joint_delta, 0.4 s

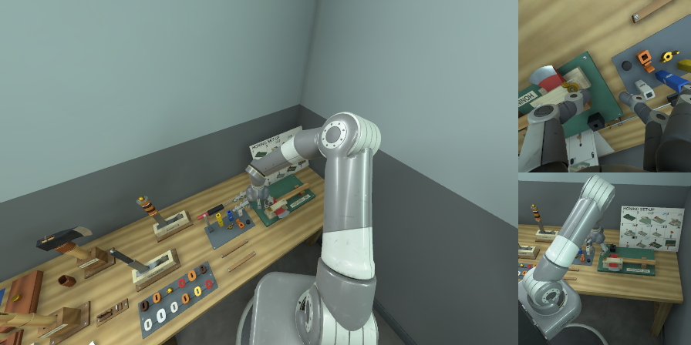R joints 5 46 38 111 -56 45 -47, 517 223 118, 1 1 -100, -13 99 1, 50, tips 0 -38 176, 30 125 157, 0 36 178, -30 124 157. Torso joints 808. Base. Camera 20 165 917, 68 7 -73, 10 -99 0

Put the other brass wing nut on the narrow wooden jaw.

R442467520561447429499501t500500500i500500500m500500500 B500500500
